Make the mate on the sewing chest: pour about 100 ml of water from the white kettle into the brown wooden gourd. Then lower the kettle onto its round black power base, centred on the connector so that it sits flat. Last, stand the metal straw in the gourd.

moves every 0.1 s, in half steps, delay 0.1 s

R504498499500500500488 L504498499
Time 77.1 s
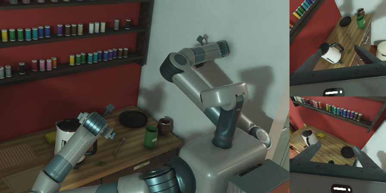C527 R554665664424557531543510590128e549630581 L474703570497557582590536478128e437722466

R502492514507498493500e506492501
R499482539517494483481e514476498
R489470575530488466500e518470499
R477456610544484451487e519476505
R465444634556482437500e511500514
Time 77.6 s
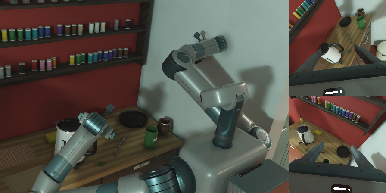C527 R552661674431563535538491592091e551625581 L474703570497557582591536478128e437722466

R455434648564480428488e503524526
R448426650569480419500
R443422644570480414488
R441422635571482410500
R445422624571486406487
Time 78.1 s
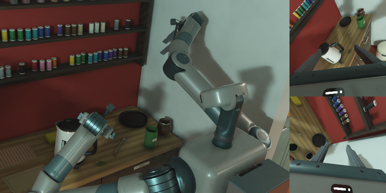C527 R543649701460573555509444582067e552629586 L474703570497557582591536478128e437722467

R451428612571490400500
R458432603570494394500
R470440591570500390500
R482446580569506386500
R494454566571514386500
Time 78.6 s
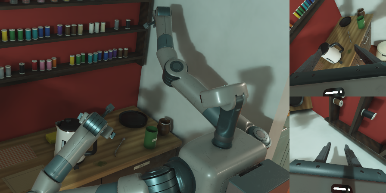C527 R534634724509549587449427546054e552644596 L474703570497557582591536478128e437722467

R503458550572520390500
R501466528571522396500
R496474509568522402500
R486488488566518413500
R475502472563514422500
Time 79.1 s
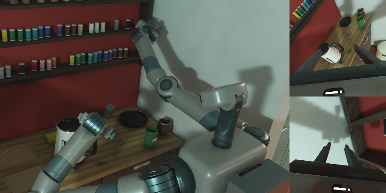C527 R533628730537488592413461530054e549670601 L474703570497557582591536478128e437722467

R464520456557506433500
R455536443550502440500
R451548432545496447500
R451554421542494452500
R461546430532494464500
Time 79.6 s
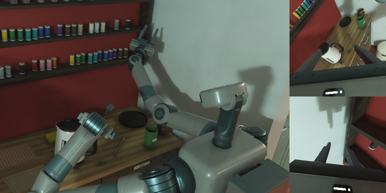C527 R525635720524445580403491523054e551704600 L474703570497557582591536478128e437722467

R477528451520496478500
R491510475
hold
hold
hold
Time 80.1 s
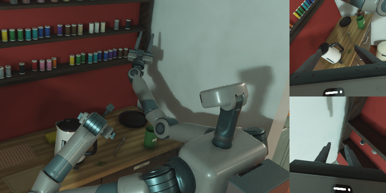C527 R521638715517437575402499521054e554714598 L474703570497557582591536478128e437722467

hold
hold
R508498497
R509498496
hold
hold
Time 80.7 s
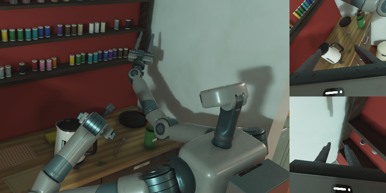C527 R522639714517436575402499521054e554715598 L474703570497557582591536478128e437722467

R506496499
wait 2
R491516463510496488500
R479532427522494476500
R468548390532492464500
R462546367539494458500
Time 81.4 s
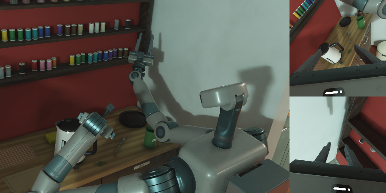C527 R520641708511431571402505519054e558726595 L474703570497557582591536478128e437722467

R452542346548500451500e601622496
R442540334559506445500
R433542341570516437500
R426550359579524433500
R426558383590528433500
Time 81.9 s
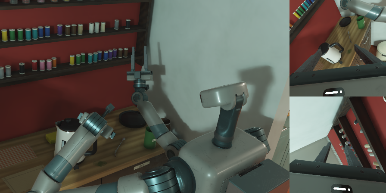C527 R509650679483411543410532529054e579746598 L474703570497557582591536478128e437722466

R427570401596530434500
R430586413600526435500 L502498500
R432600417604522437500
R433620412608514436500
R435640408612504435500
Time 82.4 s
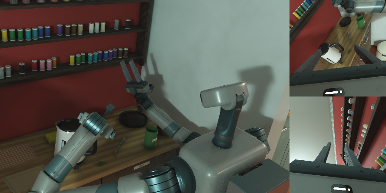C527 R494665659447416491435533568054e597737615 L474703570497557582591536478128e437722466

R438664401614492431500e526382577
R441684399613480427500
R451698397612470423500
R462704399609464419500
R473698407607460416500
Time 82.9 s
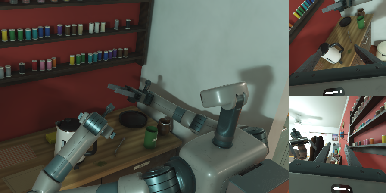C527 R480699638424476440437504578054e598715627 L474703570497557582590536478128e437722466

R483684416603458417500
R490656433595460420500
R493624448589464427500
R496588466575472440500
R498558480559478455500
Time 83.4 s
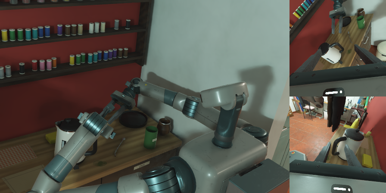C527 R476733623452557433418498557054e581693625 L474703570497557582591536478128e437722466

R500532490538488473500
R501514496520494486500
R504504499509498494500
hold
hold
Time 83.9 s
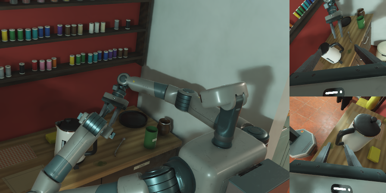C527 R475739622467576444414500550054e575687623 L474703570497557582591536478128e437722466

hold
hold
R504496497
R502496498
hold
R501498496
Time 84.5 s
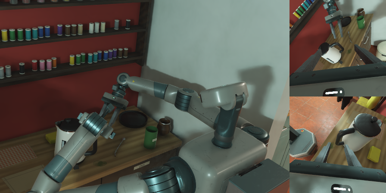C527 R475738622468577445413500550054e575687623 L474703570497557582591536478128e437722466

hold
R504498497
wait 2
R497518482
R487540464
R478562447
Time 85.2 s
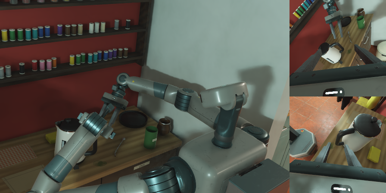C527 R475739621468577445413500550054e575687623 L474703570497557582591536478128e437722466

R473574438
R471576438
R473572440500500500497
R483558450500498500500e478528480
R497544458500494500489
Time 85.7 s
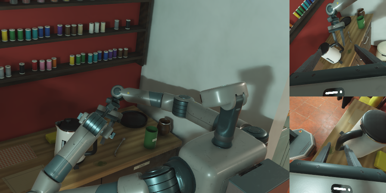C527 R469755609468577444413500550051e571697619 L474703570497557582591536478128e437722466

R516526467500484502500
R535514471500476502494
R552508472500470500500
R563504477500468500500
R568500482500466500500
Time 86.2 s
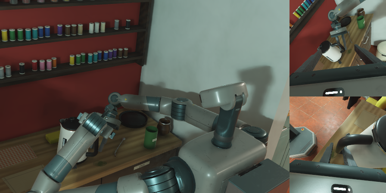C527 R471759603474577441408499540036e571698619 L474703570497557582591536478128e437722466

R568498484500466500500
R563498487500468498500
R555500488500472498500
R539500493500480498500
R526500495
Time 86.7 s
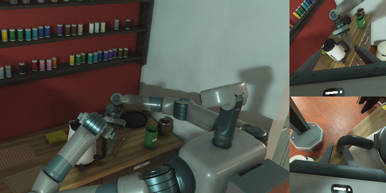C527 R483759600488577437402500518036e574698621 L474703570497557582591536478128e437722466

hold
R512498498500498500465
R510498498
hold
hold
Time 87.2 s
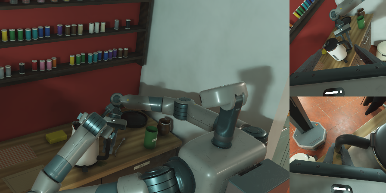C527 R485760600490577437401500515023e574698621 L474703570497557582591536478128e437722466

hold
hold
R506486499
R506472501
R505452505500502500500
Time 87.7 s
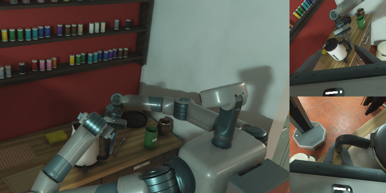C527 R485759600491577436401501515023e574698620 L474703570497557582591536478128e437722466

R500434510499508504500
R498420523499516504500
R500416536497524507500 L506496497
R500434535497520507500
hold
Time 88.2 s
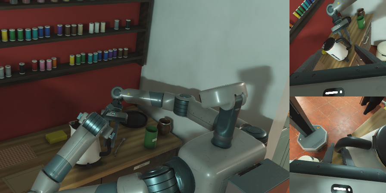C527 R486748603490576436403507524029e575691623 L474703570497557582591536478128e437722466

hold
hold
hold
hold
R502480500501500508500
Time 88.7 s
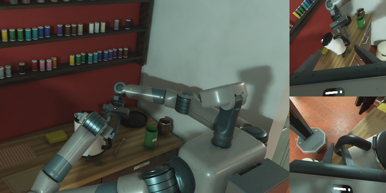C527 R485746605487575435404508528028e576691623 L474703570497557582591536478128e437722466

R502472500499502504500
R503458504494504501500
R503446508490510500500
R503436518485516497500
R502430524482524493500
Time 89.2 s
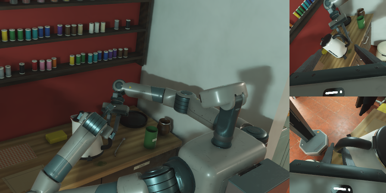C527 R485740605489573432405514530029e574689622 L474703570497557582591536478128e437722466

R500432533482530491500
R495438541482538491500
R489448553484544491500
R487454563484550491500
R486456572484556493500
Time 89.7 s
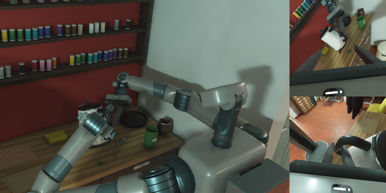C527 R484730613480564426418530548028e574686622 L474703570497557582591536478128e437722466

R487456577487562494500
R491452583489564496500
R493448585489566498500
R495444584488564500500
R495444584488562502500
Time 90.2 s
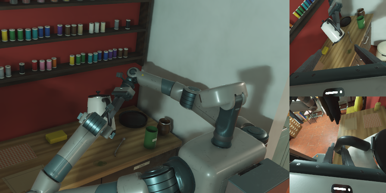C527 R481723627457558431444542571026e584685628 L474703570497557582591536478128e437722466

R497450584484558501500e553486521
R497456584482554501500e537490514 Le502502502
R496466580478548502500
R497474574476542502500
R498476565478534502500
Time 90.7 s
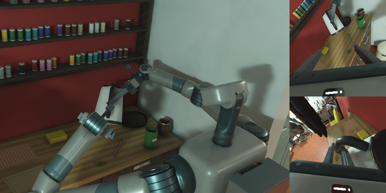C527 R479715646431549447479557579024e597685633 L474703570497557582591536478128e437722466

R499480553482526503500
R500484533490518502500
hold
hold
R504492499506500501500
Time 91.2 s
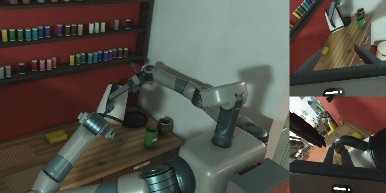C527 R479713655423542452490567574023e598686633 L474703570497557582591536478128e437722466

R504492499508500499500
hold
hold
hold
R505490495506500501500
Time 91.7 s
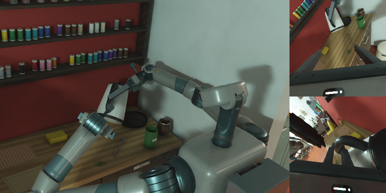C527 R479713655424543452491566574023e597686633 L474703570497557582591536478128e437722466

Re481516493
Re476526490
R504492497e472540489
Re467550484 Le500504502
Re464556482 Le501504504
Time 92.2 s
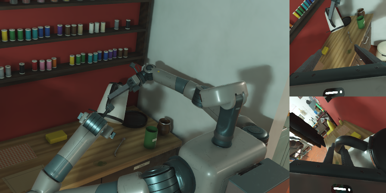C527 R479712655424544453491566575023e598686633 L474703570497557582591536478128e437722466

Re467554484 Le497506507
R506494499504500501500e465548484 Le496506509
Re465546484
hold
Re469524485
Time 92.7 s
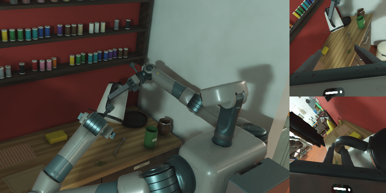C527 R479713655424544453491565575023e593696630 L474703570497557582591536478128e437722466

Re467522484
Re462526480
Re458524479
hold
Re460514481
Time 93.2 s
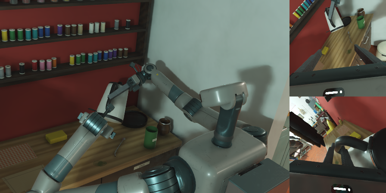C527 R479713655424545453492565575023e588703627 L474703570497557582590536478128e437722466

Re464512480
hold
hold
hold
hold
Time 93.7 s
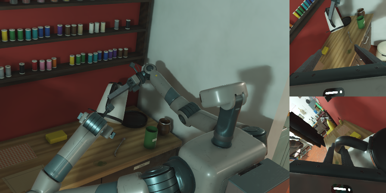C527 R479713655424544452491566575023e583706624 L474703570497557582591536478128e437722466

hold
R512494498503510504500
R520498498499522504500
R530506499495534507500
R538506499490542510500
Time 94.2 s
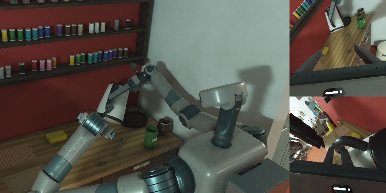C527 R480713655420543458496567574023e589716623 L474703570497557582591536478128e437722466

R544508498488548512500e578624470
R549508499486552515500
R552502507486554515500
R551496515486554515500
R552486529486552513500
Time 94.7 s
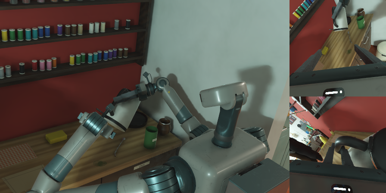C527 R487717656408535482515574566023e603736617 L474703570497557582591536478128e437722466

R552480541488550512500
R552474554488550512500
R554470563488550512500
R556470565488548512500
R558474563488546512500
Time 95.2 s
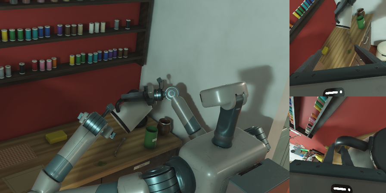C527 R497715665405527514530582548023e613748611 L474703570497557582591536478128e437722466

R557484555490540514500
R555492545492532514500
R549500534494522513500
R543504523496516511500
R528502511
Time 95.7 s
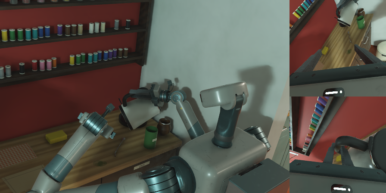C527 R509713677410520538533589532023e617755605 L474703570497557582591536478128e437722466

hold
hold
hold
hold
R504492497500500500500
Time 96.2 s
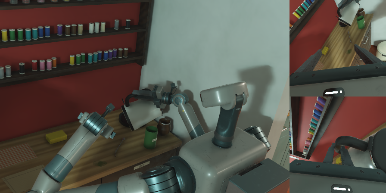C527 R511715679410518540532590530023e617756604 L474703570497557582591536478128e437722466

hold
hold
hold
R501490496500500500500
hold
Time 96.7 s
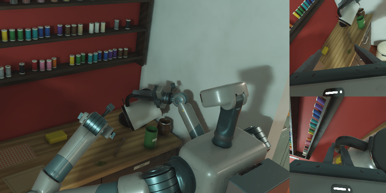C527 R511715679410519540532590529023e617756604 L474703570497557582590536478128e437722466

hold
hold
R503492495
hold
hold
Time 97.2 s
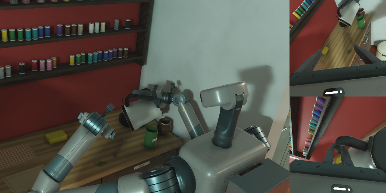C527 R511714679410519540532590528023e617756605 L474703570497557582591536478128e437722466

hold
hold
hold
hold
hold
